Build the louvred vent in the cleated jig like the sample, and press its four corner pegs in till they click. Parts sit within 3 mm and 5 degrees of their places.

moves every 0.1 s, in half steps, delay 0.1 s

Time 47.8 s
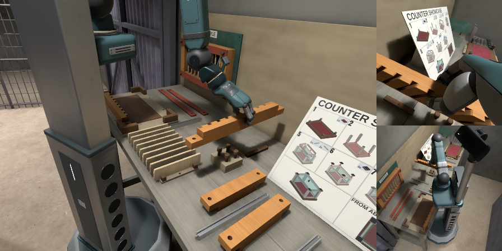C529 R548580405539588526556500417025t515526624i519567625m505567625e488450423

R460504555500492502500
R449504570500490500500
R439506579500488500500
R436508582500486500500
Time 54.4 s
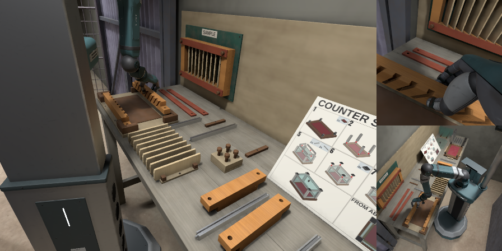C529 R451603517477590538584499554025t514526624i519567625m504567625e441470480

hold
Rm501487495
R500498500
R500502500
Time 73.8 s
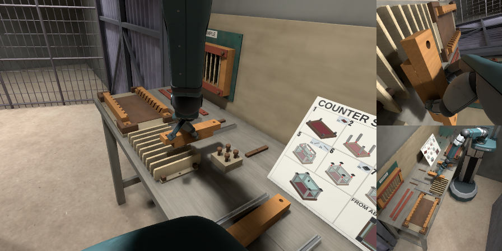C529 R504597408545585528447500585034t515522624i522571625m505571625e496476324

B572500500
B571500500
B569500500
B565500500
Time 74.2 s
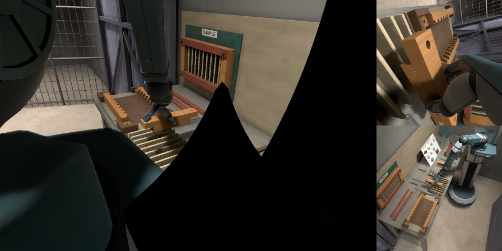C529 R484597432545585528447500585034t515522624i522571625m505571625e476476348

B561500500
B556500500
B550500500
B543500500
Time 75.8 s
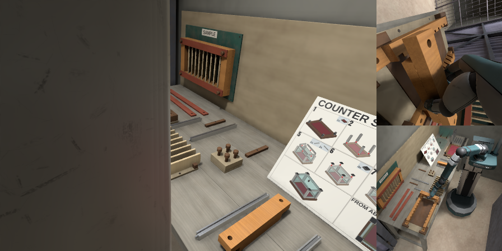C529 R455597467545585528447500585034t517522624i521571625m504571625e447476383

R516514488500496493500
R522524482501494490500
R521528485502494492500t501530490
R513528490501498494500
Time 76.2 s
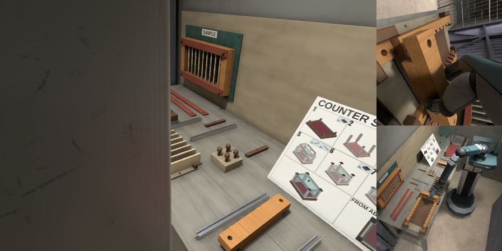C529 R458600464548583530445502583034t517522624i521571625m504571625e449477383

R505522497
R502512499
hold
hold
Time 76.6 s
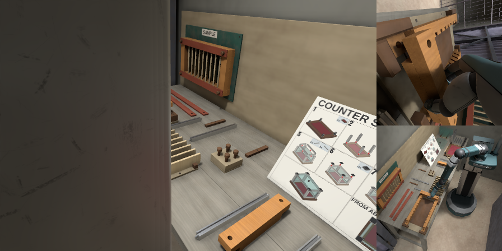C529 R460605463549581530444503583034t517522624i521571625m504571625e450481384

hold
R498500501
R496502505t500530490
R494504506
R498508504500500500500
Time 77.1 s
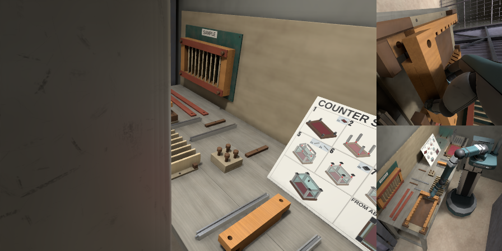C529 R460605464549581531444503583034t516522624i521571625m504571625e449482384

R498508501
R498510501
R497510499
R500508496
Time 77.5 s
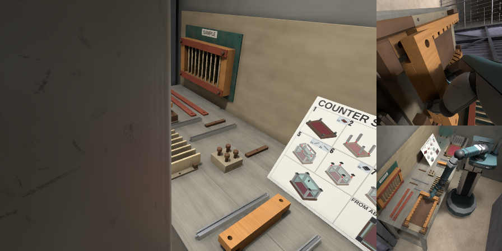C529 R460607464549582531444503583034t516522624i521571625m504571625e449484384

R502504492
R502504492
R500508493
R497510492
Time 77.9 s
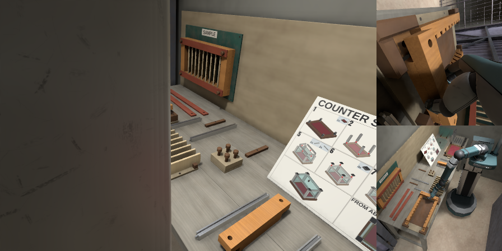C529 R460609464549581531444503583034t516523624i521572625m504571625e450485385

R495508492t500528491m500488496
R492506491
R489506490497500502500
R490506492
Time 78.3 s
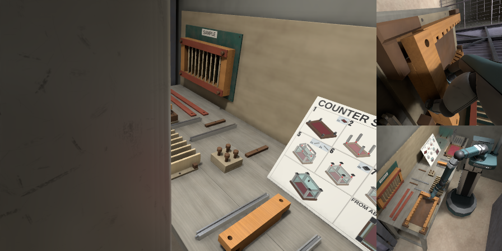C529 R459610463549581531444502583034t516523624i520572625m503572625e449485385

R497510495
R498514497
R500516496
R501512497499498498500
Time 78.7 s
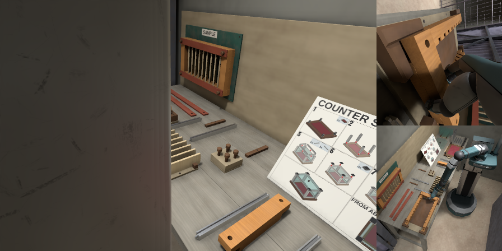C529 R459611463549582530444502583034t515523624i520572625m503572625e449487385

R502510499
R502512499
R502512499
R502512499
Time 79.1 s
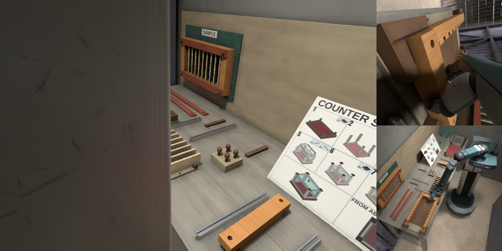C529 R459613463549582530444503583034t515523624i520572625m503572625e449489385

R500510500
hold
Rt499529491m501488496
hold
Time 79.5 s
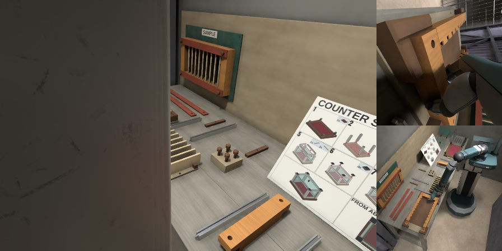C529 R459615463549582530444503583034t515523624i520571625m504571625e449491385

hold
R500500500
hold
R500500500
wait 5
R500500500500500500500t499521494i500485496m501492497
Rt499506499i500496499m500498499
Rt500499500i500501500m500501500
Rt500497500i500503500m500503500
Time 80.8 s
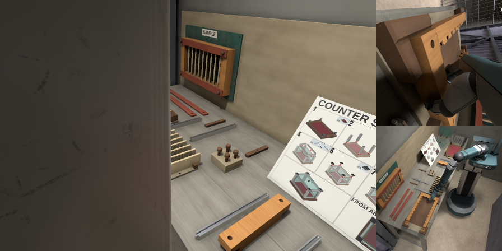C529 R459615463549582530444503583035t515522624i521572625m504572625e449490385

Rt500494500i500505500m500505500
Rt500490500i500511500m500510500
Rt500492500i500507500m500507500
Rt500496500i500503500
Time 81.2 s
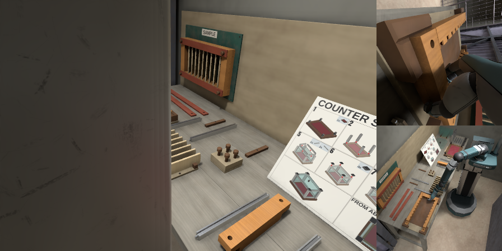C529 R459615463549582530444503583047t515516624i521578625m504578625e449490385

hold
Rt500501500
R500496500
R500480500
R501458497
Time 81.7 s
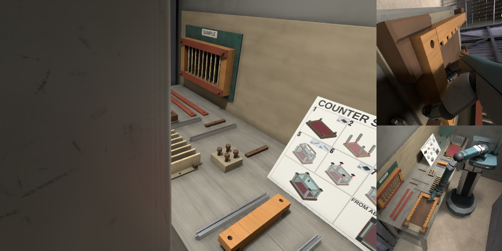C529 R459615463549582530444503583054t515512624i521582625m504582625e449490385

R501430497i501500500
R497416492498502504500
R485428472492510514500
R474454450488518522500
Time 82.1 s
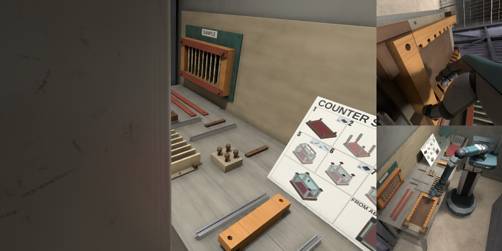C529 R459602463548582530444503583054t515512624i521581625m504582625e449478383

R470476441485522526500
R469492439485524526500
R471498438484524524500
R471498438483524525500
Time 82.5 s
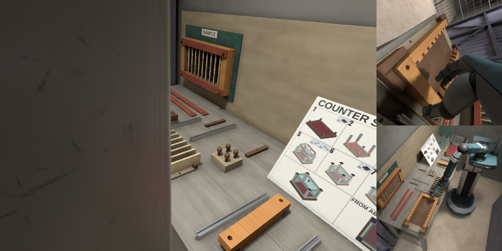C529 R452596451537592515457502590054t515512624i521581625m504582625e447466379

R473496441483526522500
R473498446483526522500
R474498455483528522500
R476498465482528521500
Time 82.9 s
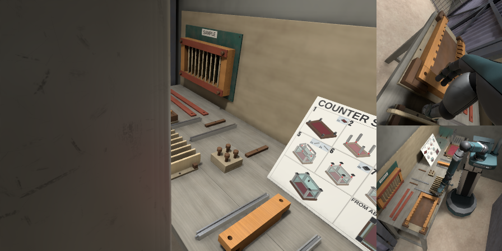C529 R446595437522598499473507596054t515512624i521582625m504582625e445460376

R478498476484528519500
R479500485483530518500
R477498493483530518500
R477498500483530515500
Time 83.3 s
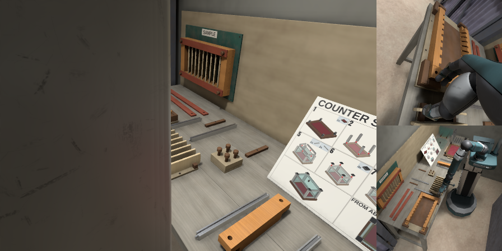C529 R441595431506599484493517598054t515512624i521582625m504582625e443458375

R478498502483530515500
R478500502482532513500
R478500499482532513500
R477500500483532511500
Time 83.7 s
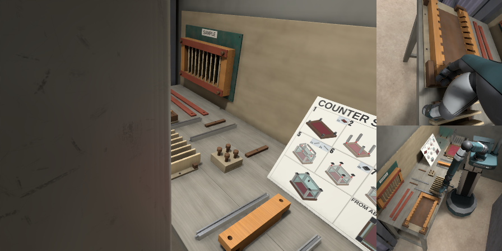C529 R435595431490595472512529595054t515512624i521582625m504582625e442459376

R477498500483532511500
R477498498482532509500
R477500498484532508500
R477500498483532506500
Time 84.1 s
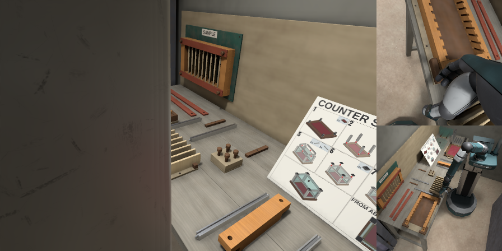C529 R430594430475590464531542585054t515512624i521582625m504582625e439460376

R476500499482532504500
R476500499483532503500
R476500496483534503500
R476498496482534502500
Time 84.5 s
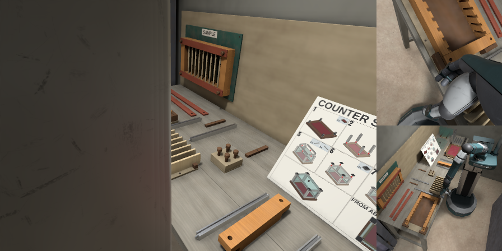C529 R424594429463584461548554569054t515512624i521582625m504582625e437462377

R476498496483534499500
R475500494483534499500
R475500494482534497500
R475498494482532494500
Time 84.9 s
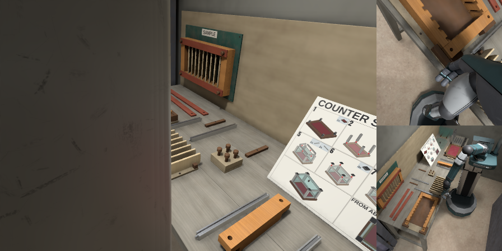C529 R419594428453579461563561547054t515512624i521582625m504582625e434465378

R474498492482532494500
R474500492483532492500
R474498492485532491500
R474498492484532489500
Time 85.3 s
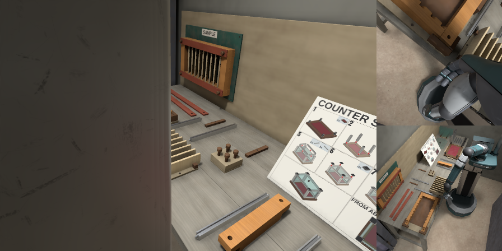C529 R413593427447576463575563522054t515512624i521582625m504582625e430468379

R474498492483532487500
R472498494484532486500
R474498492486530485500
R473498491485530483500
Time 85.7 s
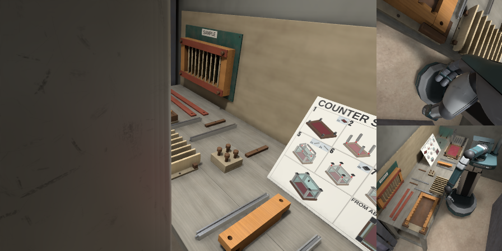C529 R407593426446577468582556496054t515512624i521582625m504582625e426472379

R472498494486530481500
R474498492486528481500
R473496491487528480500
R473498491489528479500
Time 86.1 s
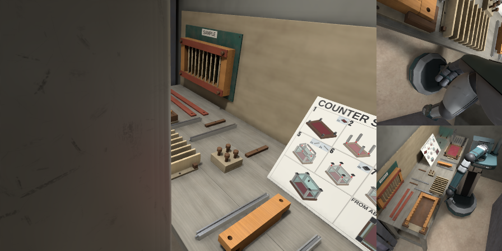C529 R401593424449581471586544473054t515512624i521582625m504582625e421477380

R474498492489524479500
R477498493490522480500
R482498494492516484500
R491498496495510489500
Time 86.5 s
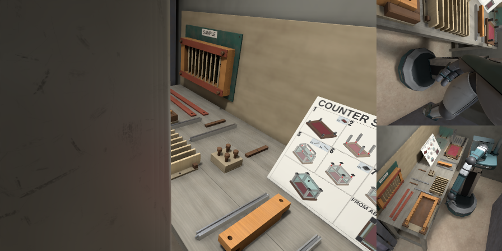C529 R396592422458586473585527454054t515512624i521582625m504582625e416483380

hold
R500500500
hold
hold
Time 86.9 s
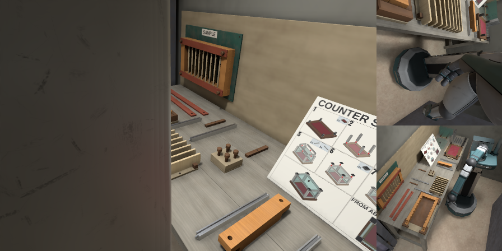C529 R395592422461588473584522450054t515512624i521582625m504582625e414485380

hold
B495500500
B487500499
B478500498
B470500498
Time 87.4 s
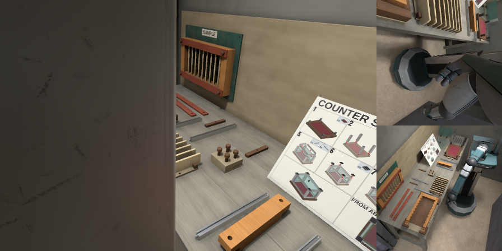C529 R397592420461588473584522450054t515512624i521582625m504582625e416486378

B461500497
B454500497
B448500496
B442500496
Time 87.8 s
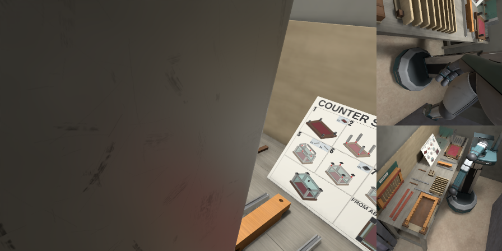C529 R409592407460588473583522449054t515512624i521582625m504582625e426486367

B437500495
B433500495
B430500495
B428500495
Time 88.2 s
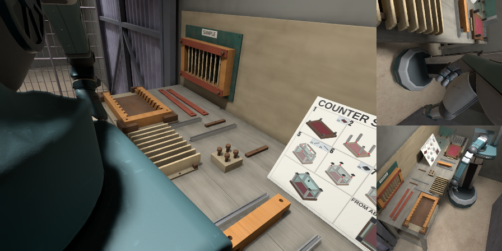C529 R428592386460588474582522448054t515512624i521582625m504582625e444485347

B428501495
B428501494
B429500496
B432500497
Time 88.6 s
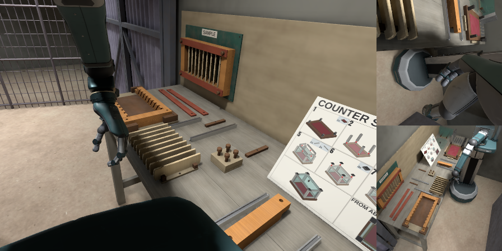C529 R449592363460588474582522446054t515512624i521582625m504582625e465485324

B436500496
B441500495
B446500496
B452500496
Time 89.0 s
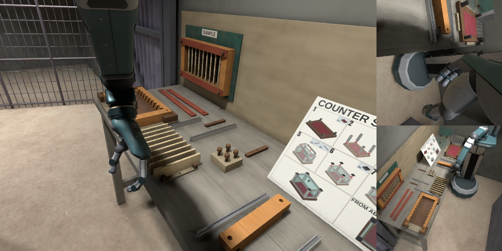C529 R467592342459588475581522446054t515512624i521582625m504582625e482485302

B459500497
B468500498
B476500498
B485500499
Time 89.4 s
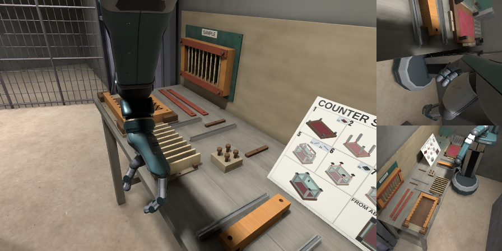C529 R478592330459588475581522445054t515512624i521582625m504582625e494485288

B493500499
B499500493
B500500481
R501500502 B500500464
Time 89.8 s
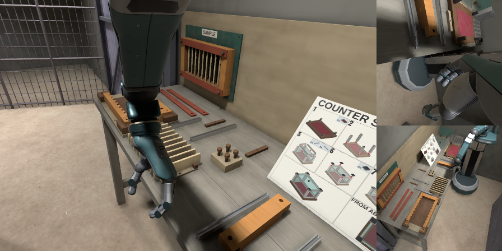C529 R481592328459588476580522444054t515512624i521582625m504582625e497485285

B500500450
R506500501500502500500 B500500438
B500500431
R503500500 B500500427
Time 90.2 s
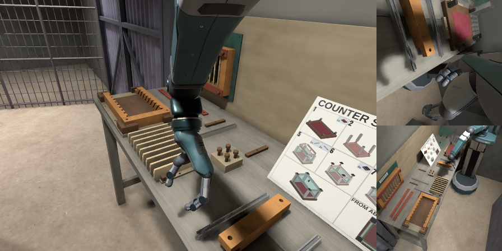C529 R503592334456588483570522432054t515512624i521582625m504582625e510485289

B500500428
B500500432
B500500439
B500500450
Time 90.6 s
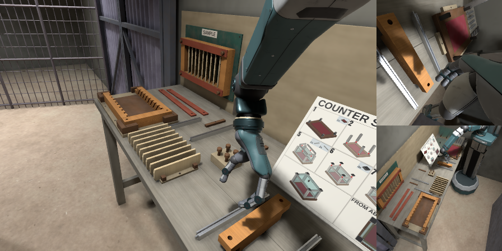C529 R533592337453588492554522419054t515512624i521582625m504582625e531485291

R497500501 B500500464
B500500480
R496500500
R496500500500498500500
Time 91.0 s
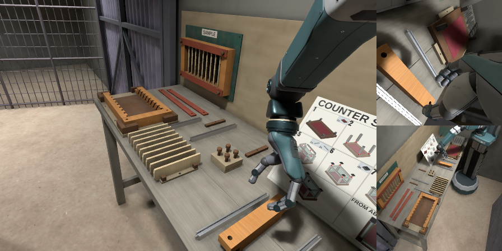C529 R547592336452588497546522414054t515512624i521582625m504582625e542486290

hold
hold
hold
R503514499500500500500
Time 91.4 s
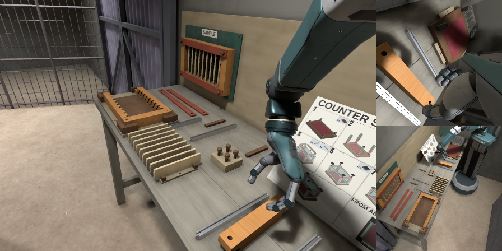C529 R546592336452588496547522415054t515512624i521582625m504582625e542486290

R503530499
R503544499
R504548500499500502500
R504540500
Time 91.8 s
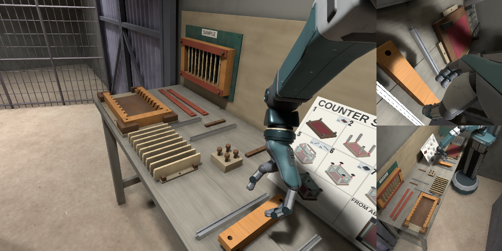C529 R546599336452588496547522414054t515512624i521582625m504582625e542490290

R503528499
R501516498
hold
hold
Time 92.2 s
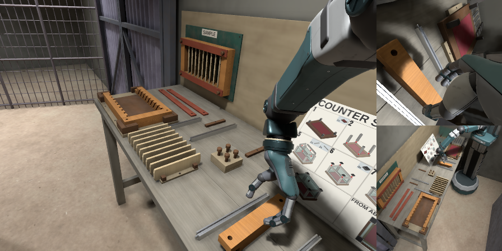C529 R547604336452587496547522414054t515512624i521582625m504582625e543497291

hold
R503516499
R503534499499500502500
R504552497
R503558499
